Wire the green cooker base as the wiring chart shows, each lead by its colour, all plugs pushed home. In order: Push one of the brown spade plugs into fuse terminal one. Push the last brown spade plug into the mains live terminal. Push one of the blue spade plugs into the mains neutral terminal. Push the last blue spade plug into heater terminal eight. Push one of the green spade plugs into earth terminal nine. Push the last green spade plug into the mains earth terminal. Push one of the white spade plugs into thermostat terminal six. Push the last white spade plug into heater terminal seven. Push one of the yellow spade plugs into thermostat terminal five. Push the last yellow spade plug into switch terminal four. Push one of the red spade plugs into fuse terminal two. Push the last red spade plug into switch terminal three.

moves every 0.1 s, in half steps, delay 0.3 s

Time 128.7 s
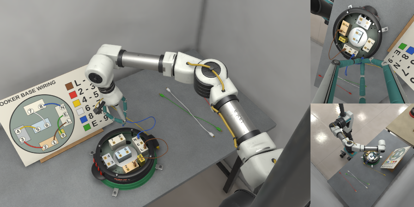C550 R471738426520598504443508582001t500492699i504502698m493505699e546661410

R493532479506452490500
R495544487503470494500
R498552492
R500548496
R501536497
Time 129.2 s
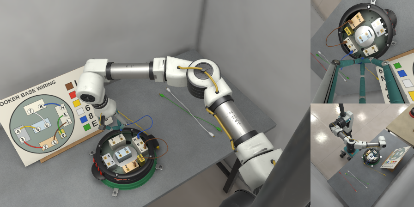C550 R468742421523595519413512548001t500492699i504502698m493505699e540658407

R498520497
R498508497
hold
hold
hold
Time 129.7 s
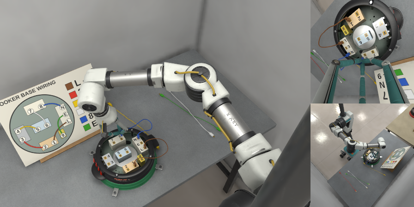C550 R468750421523595520411512545001t500492699i504502698m493505699e539662407

R500504496501508502500
R498512497504514503500
R498518497
R499518498
hold
R501504497
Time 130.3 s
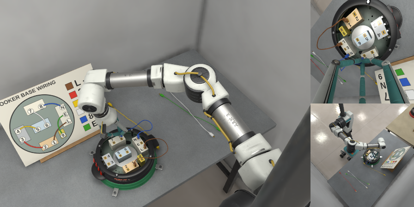C550 R468751421523595520413511549001t500492699i504502698m493505699e539663407

hold
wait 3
R500500496
R500502496
R500504496
R499504498
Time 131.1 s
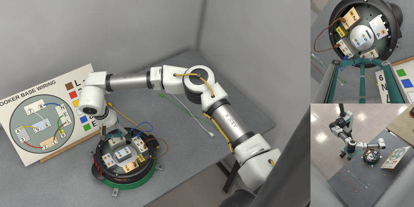C550 R468754421523595520414511550001t500492699i504502698m493505699e538665407

R499504498498500501500
R500504500494500501500
R500504500487498501500
R501506502t500504499i496498499m505496498
R502506499t500505499m506495498
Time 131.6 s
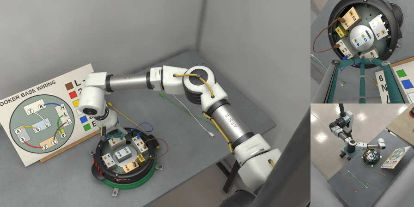C550 R468754421523595520414511550001t500492699i504502698m493505699e538665407

R501506497
hold
R501506497
hold
hold
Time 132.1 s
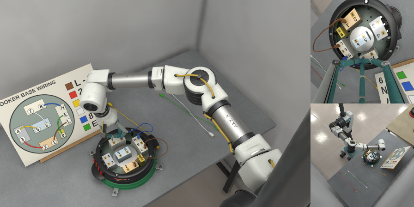C550 R468755421523596515414513549001t500492699i503502698m492505699e539667408

Rt500504499m506496498
R502506495i498499499
R502508495
R500510496m506497498
R501514497
R501516497i497498499m507496498
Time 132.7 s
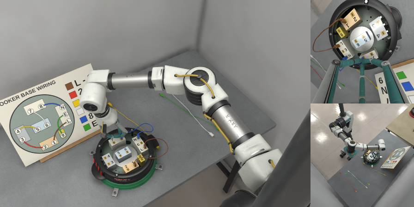C550 R468755421523596515414513549001t500492699i503502698m492504699e539667408

R503518496
R501516497i496498499
R503518496
R501520497
hold
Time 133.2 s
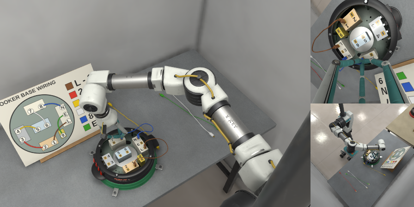C550 R468756421523596515414513549001t500492699i503502698m492504699e539667407

R503514496
hold
hold
R503510498
R502506499
hold
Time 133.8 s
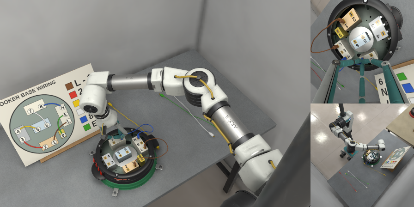C550 R468757421523596515414513549001t500492699i502502698m492504699e538668407

hold
R503502496t500505499m508496498
R503500496
Rt500502499i500500499m505498498
R501500497t500496500i506503501m499501500
Rt500492500i510505501m495503500
Rt500492501i510505502m494503501
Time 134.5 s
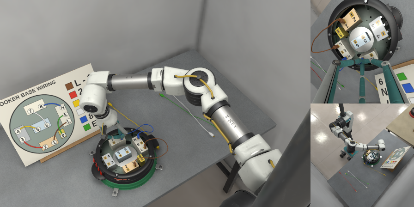C550 R468756421523596515414513549001t500493699i503502698m492505699e539668408

Ri506503501m494503501
Rm498501500
hold
R501496497
R501488497
R501476497
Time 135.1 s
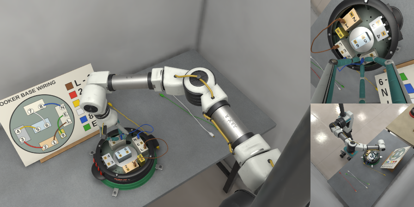C550 R468757421523596514414513549019t500484700i514508700m486508699e539668408

R499454498
R502438499t500504500i497498500m502499500
R510430501498502501500t500506500i495497500m504497500
R526434506496506500500
R557452516493512499500t500502499i498499499m501499499
R586474527490518499500m502499500
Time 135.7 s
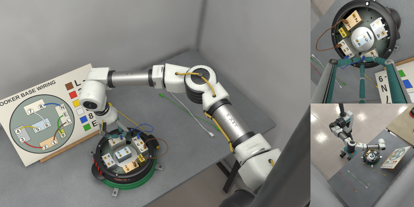C550 R468751421523596514414513549018t500485700i513507700m486508699e540664408

R612492536487524498500
R624500541487528498500
R631504541486530499500
R634502542486530499500
R634502542486530499500e617508517
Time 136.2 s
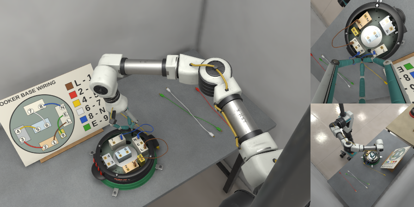C550 R481742425524597507418516555008t500490699i509505699m491505699e552661412

R632502543486530499500
R624508538487528498500
R617520538487526498500
R611540534487524498500
R608560533487524498500
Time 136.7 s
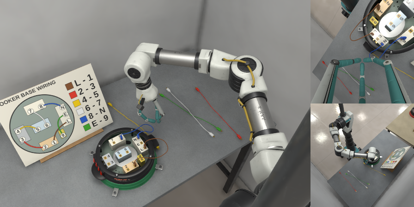C550 R508743433524597493432522570008t500490699i509505699m491505699e577663417

R608574533488524500500
R608580533490524499500
R611578534490524499500
R614574535490524499500e559534487
R617562538488526500500
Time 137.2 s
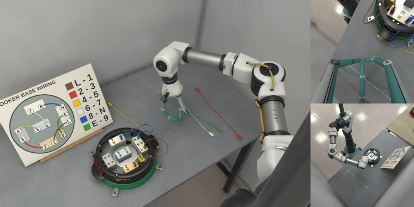C550 R532752440522595479445529578008t500490699i509505699m491505699e596669416

R623552539488528500500
R622542537488528500500
R616536536490526499500
R595526527492520498500
R568518519495514498500
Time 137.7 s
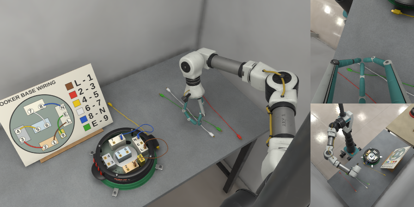C550 R555767447517593468461537584008t500490699i509505699m491505699e609676414

R539510508
hold
R504498500
R501496497500500500500
hold
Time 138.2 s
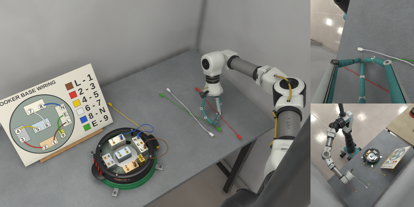C550 R574773453513591460473542587008t500490699i509505699m491505699e615681412

hold
R502512495491506496500
R505526493483510494500
R504534491
R505528493489504497500
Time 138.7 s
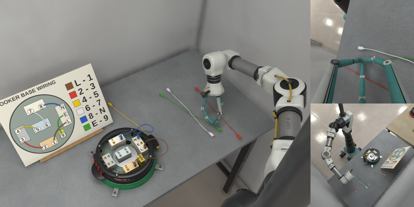C550 R574773453512591460473542586008t500490699i509505699m491505699e615681411

R504518491497502499500
R505510493
R506506490
R510502485
R513500479500496500500t500500501i500500501
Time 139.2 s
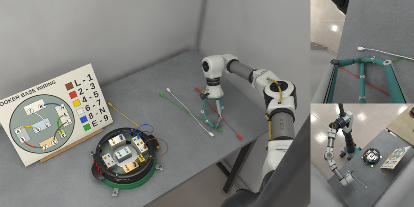C550 R576779451513586451478550584008t500490699i509505699m491505699e609686413

R513500474500492500500i500501501
R510500474500490500500m498502501
R514500472500492500500i501502501
R526500453500488500500m497502501
R543500433500482500500
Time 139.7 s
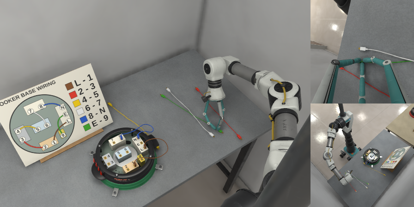C550 R578779449514587452476550583006t500489700i508504699m493504699e613685412

R558500415500476500500i502502502m497502502e578480468
R567500410500474500500m497502502
R560500418497478499500m497502502
R551502432497482499500
R538502449497486499500i502502501
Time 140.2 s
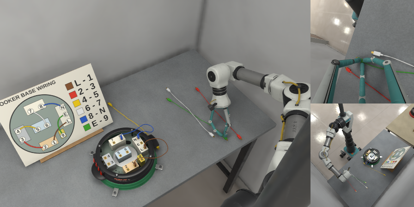C550 R585779438519587455466549580007t500489700i508504699m492505699e623683408

R527502462499490498500
R519502469499492498500i502503501
R515502473499494498500
R514502476500494500500m497502502
R514502476500494500500m497502501
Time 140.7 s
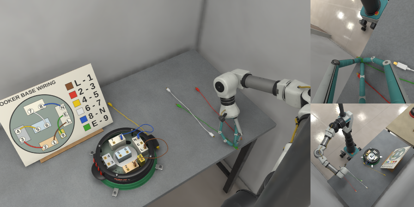C550 R594779427524587457458550576007t500489700i509505700m491505699e635680401

R516504475504496503500
R517506472506496503500
R517508470515498510500
R521512468521500513500
R519516469529500518500i503504501
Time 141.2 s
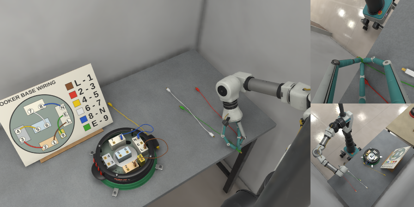C550 R597779423525587459455549575007t500489700i508505699m491505699e639680399

R517518470534500520500i502502501m500501501
R512520473536500523500m501500500
R511522475536500523500i500501500m502499499
R511522478536500523500m502499499
R510522481536500523500
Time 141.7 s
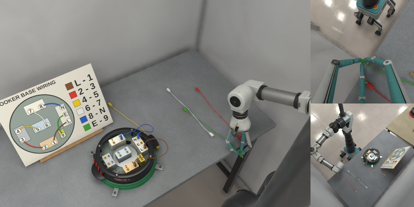C550 R600783418516596475450530581011t500489700i511506700m489506701e652679387

R507522484536500523500i498500500
R506522485535500522500
R501510493525500516500i498499499m502499499
R496500500i498499499
Ri498499499
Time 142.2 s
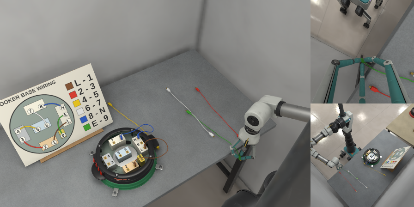C550 R601789416500600501447499585010t500489700i511507700m490506700e665678369

hold
Rm500500501
Rt500502500i498498500m501499501
Rt500505498i495497498m504498498
Rt500507498i493495497m507496497
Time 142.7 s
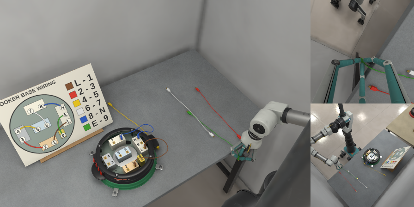C550 R600789417494599509448490585008t500489700i509506700m492505699e668677363

Rt500500501i499500500m501500500
Rt500498501
Rt500497501
hold
Rm502500500
